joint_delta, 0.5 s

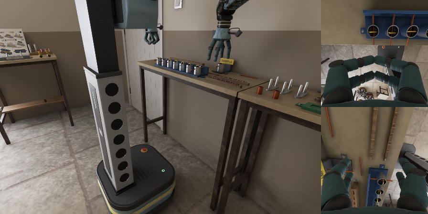R joints 92 57 -105 114 -93 77 50, 426 -211 931, -1 3 -100, -99 -12 1, 107, tips 19 -61 131, 19 62 131, -19 61 131, -19 -61 131. L joints 93 82 -101 139 -96 84 -33, 325 265 960, 0 0 -100, 0 -100 0, 0, tips 19 6 108, 19 -7 109, -19 -7 108, -19 7 108. Torso joints 730. Base. Camera -314 -755 1063, 51 74 -43, 82 -57 -1

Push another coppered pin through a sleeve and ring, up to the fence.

R482480526335521498831499t500500500i500500500r500500501 Lt500499499i500501499m500501499r500498499 B500500500
